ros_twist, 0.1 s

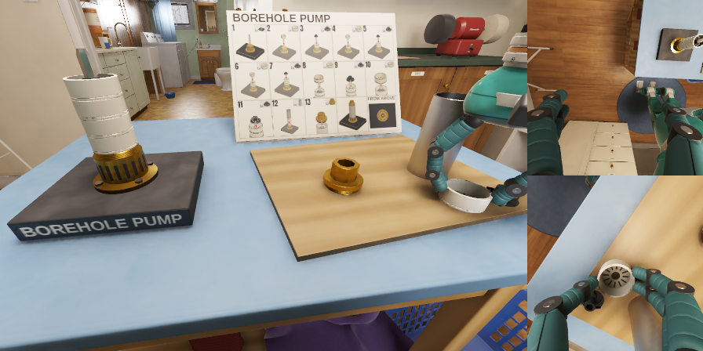R 404 -324 38, 0 0 -100, 71 71 0, 45, tips 0 -31 145, 12 31 146, -12 31 147. L 342 508 492, 0 0 -100, 0 -100 0, 126, tips 0 75 145, 12 -74 147, -12 -74 147. Base. Head -8 31. Camera 189 -12 207, 85 -11 -52, -13 -99 0

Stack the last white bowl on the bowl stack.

right_twist: {linear: {x: 0.023, y: 0.110, z: 0.110}, angular: {x: 0.04, y: 0.00, z: -0.04}}
right_gripper: {position: 0.031}
right_thumb: {thumb_x: 0.000, thumb_y: 0.000, thumb_z: 0.000}
right_index: {index_x: 0.000, index_y: 0.000, index_z: 0.000}
right_middle: {middle_x: 0.000, middle_y: 0.000, middle_z: 0.000}
left_twist: {linear: {x: 0.000, y: 0.000, z: 0.000}, angular: {x: 0.00, y: 0.00, z: 0.00}}
left_gripper: {position: 0.126}
left_thumb: {thumb_x: 0.000, thumb_y: 0.000, thumb_z: 0.000}
left_index: {index_x: 0.000, index_y: 0.000, index_z: 0.000}
left_middle: {middle_x: 0.000, middle_y: 0.000, middle_z: 0.000}
cmd_vel: {linear: {x: 0.000, y: 0.000}, angular: {z: 0.00}}
head: {pan: 0.00, tilt: 0.00}
